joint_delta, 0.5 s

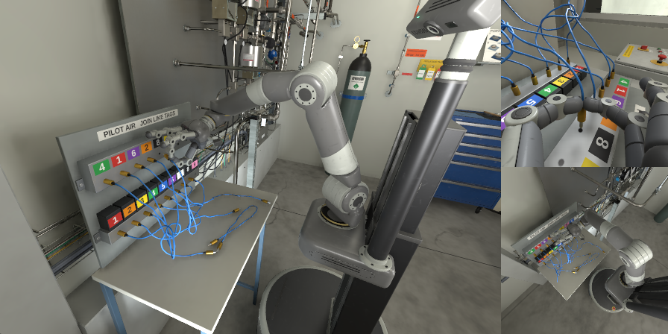R joints -45 25 -57 103 -62 -105 89, 608 240 1027, 15 88 -46, -4 47 88, 0, tips 0 -15 158, 30 94 176, 0 7 160, -30 104 173. Torso joints 561. Camera 97 750 1353, 36 -82 -45, -90 -43 6

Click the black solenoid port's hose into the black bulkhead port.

R523522520471514496511500t500503499i500500500m500493496r500503498
